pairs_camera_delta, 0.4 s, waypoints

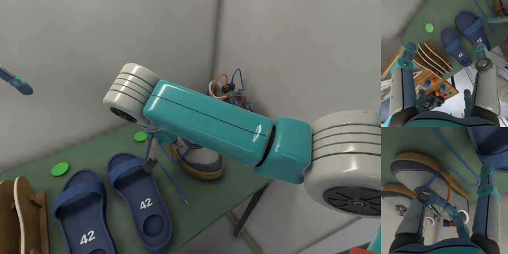R -46 28 468, 17 35 92, -59 -71 38, 0, tips 0 -5 113, 84 0 118, 0 7 113, -80 0 120. L -309 -28 242, 0 71 70, 81 -41 42, 126, tips 0 73 123, 73 0 123, 0 -73 123, -73 0 123. Base. Head -36 44. Camera 462, 0 -71 -70

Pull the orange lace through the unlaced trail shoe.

R: position x=+0 y=+0 z=+0 rotation rx=+0.1 ry=+0.0 rz=+0.0 thumb thumb_x=+0 thumb_y=+7 thumb_z=-5 index index_x=+0 index_y=+0 index_z=+0 middle middle_x=+0 middle_y=-9 middle_z=-6 ring ring_x=+0 ring_y=+0 ring_z=+0 | L: position x=+0 y=+0 z=+0
